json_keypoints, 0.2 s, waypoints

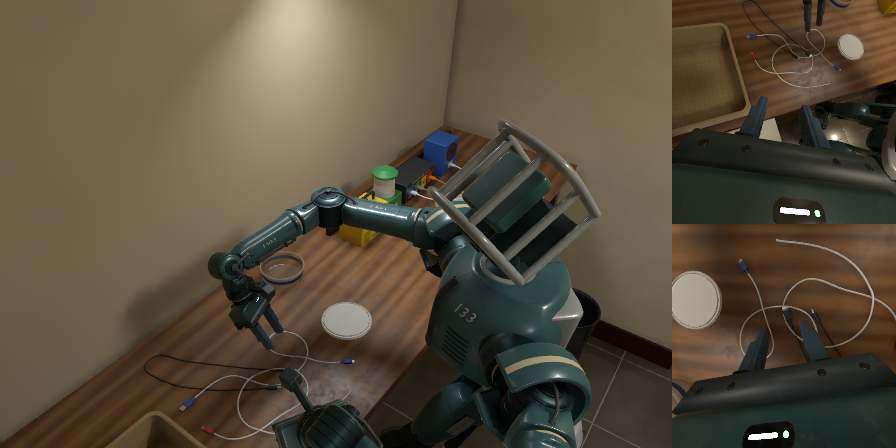R 475 -168 106, -43 21 -88, 43 90 1, 44. L 432 192 275, 21 -64 -74, -95 -31 0, 44. Base. Camera 441 772 1087, -10 -81 -58, -99 12 0
{"right": {"points": [526.7, -194.0, 211.6, 461.2, -197.4, 106.2, 488.4, -139.6, 106.7]}, "left": {"points": [406.8, 269.0, 363.8, 401.2, 181.8, 275.5, 462.3, 201.7, 275.4]}, "base": [0.0, 0.0, 0.000]}

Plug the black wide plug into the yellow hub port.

{"right": {"points": [532.0, -191.1, 186.9, 459.3, -198.1, 86.5, 480.4, -137.8, 87.3]}, "left": {"points": [407.1, 268.0, 363.5, 402.4, 180.8, 275.1, 463.3, 201.3, 275.1]}, "base": [0.2, 0.2, -0.001]}
